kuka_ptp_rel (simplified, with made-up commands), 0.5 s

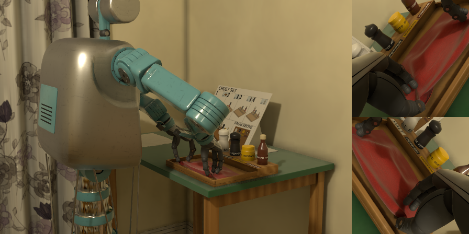R joints 36 69 -69 135 16 -58 62, 363 -231 818, -1 0 -100, 96 28 -1, 25, tips 15 27 124, 21 67 126, 4 67 125. L joints 65 14 -99 115 18 -86 86, 369 -39 820, 0 0 -100, -94 33 0, 25, tips 15 -27 125, 21 -66 126, 4 -67 125. Torso joints 302. Base. Camera -596 -1510 1294, 53 83 -17, 84 -54 -1

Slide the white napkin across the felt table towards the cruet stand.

R: PTP_REL {A1 4.11, A2 2.80, A3 2.99, A4 5.64, A5 7.46, A6 -4.37, A7 -1.59}
R: GRIP(25.5)
L: PTP_REL {A1 6.71, A2 15.02, A3 5.61, A4 15.50, A5 8.58, A6 -0.13, A7 -5.33}
L: GRIP(19.6)
L: SET_thumb({thumb_x 0.1, thumb_y -0.3, thumb_z -0.2})
L: SET_index({index_x 0.0, index_y -0.6, index_z 0.0})
L: SET_middle({middle_x 0.0, middle_y 1.2, middle_z 0.0})
